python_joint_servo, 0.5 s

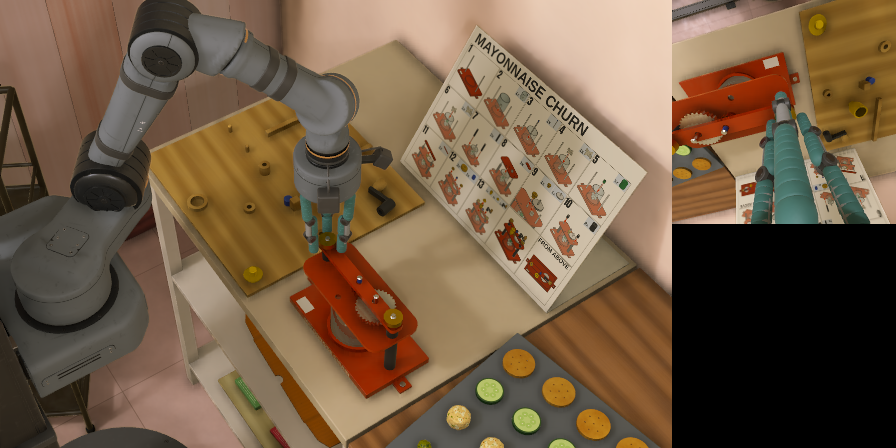R joints -33 69 17 109 -17 64 98, 455 -108 974, 0 0 -100, -47 88 0, 35. Torso joints 734. Base. Camera -110 -977 2265, 35 53 -77, 83 -55 0
arm.servo_j([-0.570, 1.200, 0.293, 1.900, -0.303, 1.113, 1.718])
arm.gripper.move(0.035)
torso.move(0.734)
base.move(0.000, 0.000, 0.000)

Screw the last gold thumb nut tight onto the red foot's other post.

arm.servo_j([-0.463, 1.068, 0.243, 1.979, -0.295, 1.075, 0.680])
